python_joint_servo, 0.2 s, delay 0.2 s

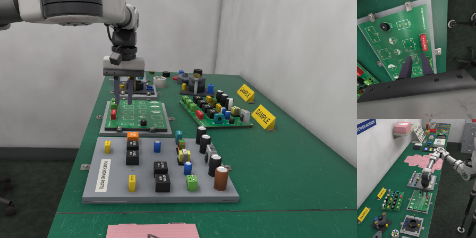R joints 43 101 -94 128 -84 80 -6, 598 133 51, 0 0 -100, -100 0 0, 24. Torso joints 549. Base. Camera 620 -818 342, 14 93 -34, 99 -12 7
arm.servo_j([0.753, 1.762, -1.640, 2.226, -1.460, 1.399, -0.113])
arm.gripper.move(0.024)
torso.move(0.549)
base.move(0.000, 0.000, 0.000)

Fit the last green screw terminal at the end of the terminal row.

arm.servo_j([1.042, 1.751, -1.641, 2.163, -1.459, 1.413, -0.463])
arm.gripper.move(0.027)
